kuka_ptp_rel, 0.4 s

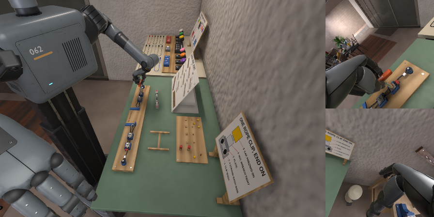R joints 26 50 8 138 55 -115 40, 477 -283 532, 0 0 -100, 100 0 0, 96, tips 17 -13 122, 29 106 123, 6 107 125, -18 107 121. L joints -57 56 11 121 62 -98 -165, 70 499 134, 1 0 -100, 98 22 1, 9, tips 17 -34 123, 25 -61 124, 6 -58 124, -13 -42 57. Torso joints 864. Base. Camera 671 -299 794, -34 65 -68, 88 47 2

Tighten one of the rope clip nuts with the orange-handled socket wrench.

R: PTP_REL {A1 0.09, A2 0.01, A3 -0.11, A4 0.03, A5 -0.01, A6 -0.04, A7 0.10}
L: PTP_REL {A1 1.11, A2 -1.97, A3 2.04, A4 -2.04, A5 3.63, A6 -1.05, A7 3.68}
L: GRIP(10.9)
L: SET_thumb({thumb_x -2.2, thumb_y 20.6, thumb_z 6.3})
L: SET_index({index_x 1.0, index_y -10.8, index_z 3.4})
L: SET_middle({middle_x 0.0, middle_y -9.8, middle_z 3.9})
L: SET_ring({ring_x -0.3, ring_y -0.3, ring_z -0.1})
